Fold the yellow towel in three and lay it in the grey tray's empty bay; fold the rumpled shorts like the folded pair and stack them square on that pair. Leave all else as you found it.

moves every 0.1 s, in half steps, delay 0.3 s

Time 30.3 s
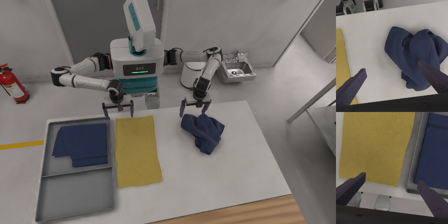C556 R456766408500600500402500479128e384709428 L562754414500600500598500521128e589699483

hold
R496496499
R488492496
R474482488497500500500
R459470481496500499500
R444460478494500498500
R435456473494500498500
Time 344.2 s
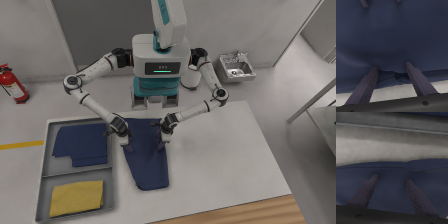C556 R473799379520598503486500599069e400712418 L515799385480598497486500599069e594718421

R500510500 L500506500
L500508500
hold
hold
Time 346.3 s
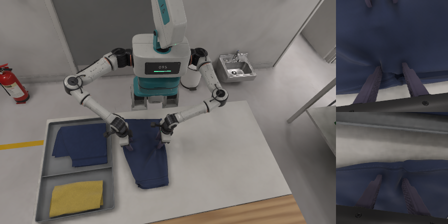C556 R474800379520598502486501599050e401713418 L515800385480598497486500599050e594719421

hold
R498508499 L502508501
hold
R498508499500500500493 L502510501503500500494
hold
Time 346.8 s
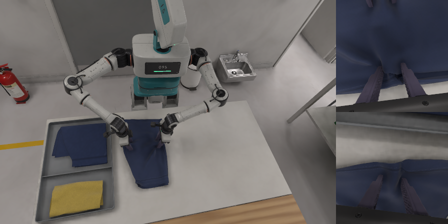C556 R474800379520598503486500599044e401713418 L515800385479598496486501599044e594719421

R498510499 L502508501
hold
R498508499500500500493 L502508501501500498493
hold
hold
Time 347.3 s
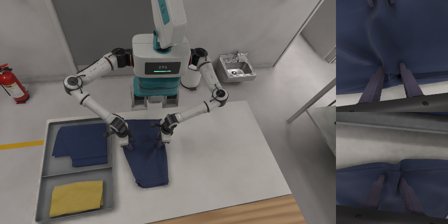C556 R474800379521598503486500599038e401713418 L515800385479598497486500599038e594719421

R497510500
R497510500500500500493 L500508500500500500493
hold
hold
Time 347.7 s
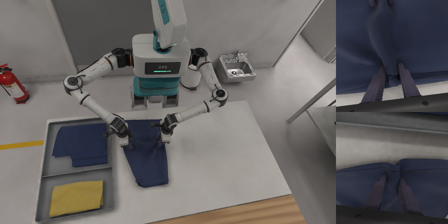C556 R474800379521598503486500599031e401713418 L515800385480598497486500599032e594719421

hold
R498508499500500500493 L502508501503498500492
hold
R499510502
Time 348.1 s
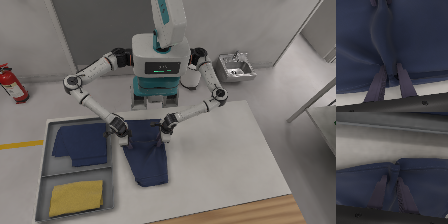C556 R474800379521598503486500599025e400713418 L515800385479598496486501599026e594719421

L502506501
R500500497 L498502499500500500500
hold
R500504500 L500502500
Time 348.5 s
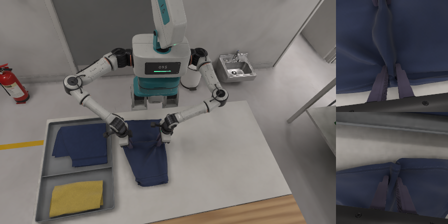C556 R474800379521598502486501599018e400713419 L515800385479598497485500599019e594719421

hold
hold
R500502500
R500504500500500500495 L501504498500500500494
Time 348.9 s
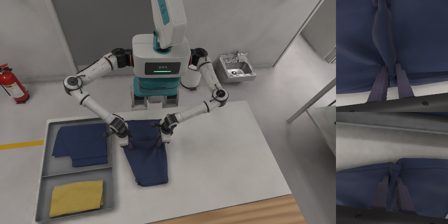C556 R474800379521598503486500599018e400713418 L515799385479598497485500599018e594718421

R500506500 L501506498
R500508500
L500508500
R499510502
hold
R499510502502500501495 L501508498501500498494
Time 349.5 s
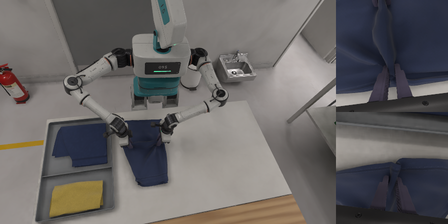C556 R474800379521598502486501599014e400713418 L515800385479598496485501599015e594719421

hold
R499510502501500498494 L501510498500500500494
hold
R499510502502500501495 L503508500501500498494
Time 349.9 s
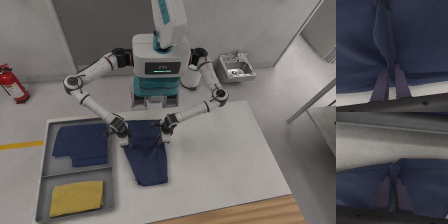C556 R474800379521598502486501599012e401713418 L515800385479598497485500599013e594719421

R499510502502500501495 L503508500501500498494
L501510498501500498495
hold
hold
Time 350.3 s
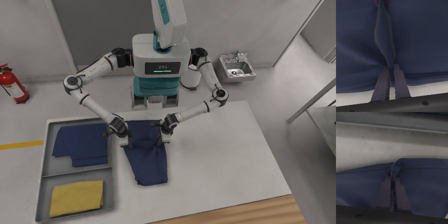C556 R474800379522598502486501599008e400713419 L515800385479598497486500599011e594719421

L502510501500500500500
hold
hold
hold
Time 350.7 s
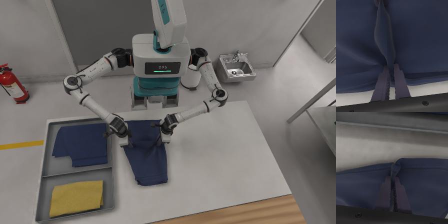C556 R474800379522598502486501599008e400713419 L515800385479598497486500599011e594719421

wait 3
R496508502 L501504498
R496502502 L501500498
R499490502 L500488500
R499476502 L500476500
R499464502 L501466498
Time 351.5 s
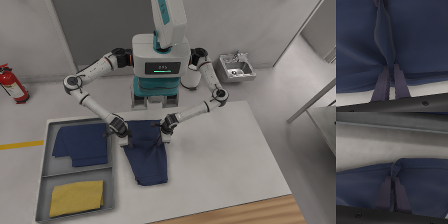C556 R474800379522598502486501599008e400713419 L515799385479598497486500599011e594719421

R500458500 L500460500
R500456500 L500458500
R500458500 L500458500
R500458500 L500458500
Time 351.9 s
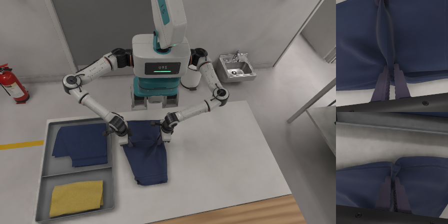C556 R474794379521598503486501599007e399710420 L515794385479598497486500599010e595715421

R500458500 L500458500
R500458500 L500458500
R500460500 L500458500
R500462500 L500462500
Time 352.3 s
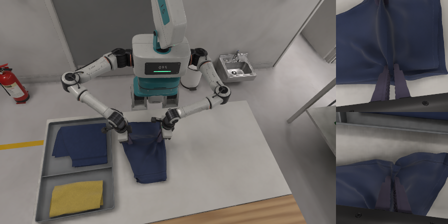C556 R474786379521598503486501599007e399708420 L515786385479598497486500599010e595712421

R500468500 L500468500
R500478500 L500476500
R501486498e503486500 L500486500
Re503490500 L500494500
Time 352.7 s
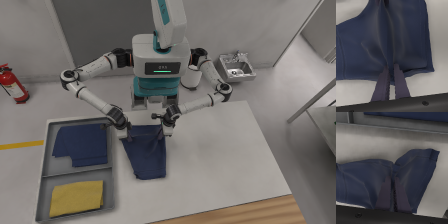C556 R474777379521598503486501599007e398705421 L515777385479598497486500599010e596707422

R500498500
hold
hold
hold
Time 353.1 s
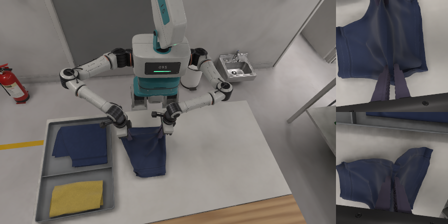C556 R474774379521598503486500599007e398703421 L515773385479598497486500599010e595706422

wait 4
R500492500 L500492500
R500484500 L500484500
R500468500 L500468500
R500456500 L500454500
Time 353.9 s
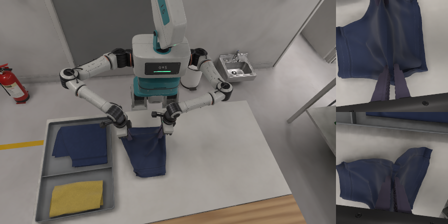C556 R474773379521598503486500599007e398703421 L515773385479598497486500599010e595706422

R500442500 L500442500
R500436500 L500436500
R500434500 L499434502
R500434500 L500434500
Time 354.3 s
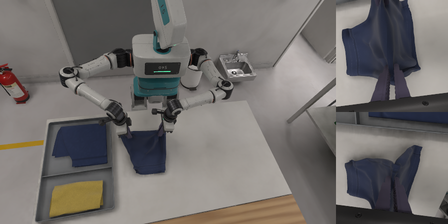C556 R474766379521598503486501599007e398701422 L515765385479598497486500599010e595703422

R500434500 L500434500
R500434500497500500500e508470503 L501436498497500500500
R504436498493500500500e505468506 L504436498491500498500
R508436496488500499500 L510434497487500497500
